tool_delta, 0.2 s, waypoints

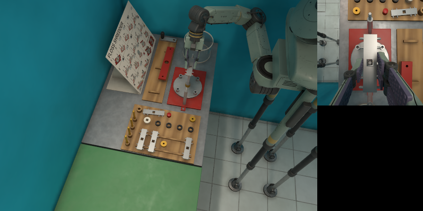R 157 1021 888, -7 94 -34, -98 0 21, 26. Base. Camera 2009, 0 84 54, 100 0 0

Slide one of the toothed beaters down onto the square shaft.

R497500506501499499492 B500500500
